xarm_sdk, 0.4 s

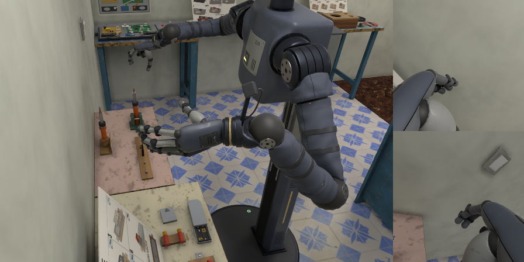R 459 -458 277, 21 -12 -97, 84 -49 25, 67, tips 15 6 124, 23 87 125, 6 88 125, -10 40 66, -22 39 60. L 458 333 495, 55 -83 -5, -82 -55 16, 96, tips 15 12 123, 21 -106 124, 4 -106 125, -13 -107 122, -28 -104 102. Base. Camera 532 914 873, -20 -79 -58, -97 23 3
right.set_servo_cartesian([459.4, -458.3, 277.0, 165.7, -0.2, 59.7])
right.set_gripper_position(594)
right.move_thumb(14.8, 5.6, 124.2)
right.move_index(23.3, 87.5, 125.3)
right.move_middle(6.4, 87.9, 125.2)
right.move_ring(-9.7, 40.5, 66.1)
right.move_little(-21.6, 38.9, 59.6)
left.set_servo_cartesian([457.7, 332.7, 494.8, 108.9, -80.6, 14.8])
left.set_gripper_position(850)
left.move_thumb(15.0, 12.0, 123.1)
left.move_index(21.1, -105.6, 124.2)
left.move_middle(4.0, -106.2, 125.3)
left.move_ring(-12.6, -106.9, 121.5)
left.move_little(-28.1, -104.4, 102.2)
base.move(0.0, 0.0, 0.0)

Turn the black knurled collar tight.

right.set_servo_cartesian([458.5, -462.2, 277.3, 165.1, 0.2, 60.4])
right.set_gripper_position(592)
right.move_thumb(14.9, 6.0, 124.2)
right.move_index(23.3, 87.7, 125.3)
right.move_middle(6.3, 87.8, 125.0)
right.move_ring(-9.7, 40.6, 65.6)
right.move_little(-21.5, 39.0, 59.6)
left.set_servo_cartesian([458.5, 333.0, 494.3, 109.0, -80.5, 14.8])
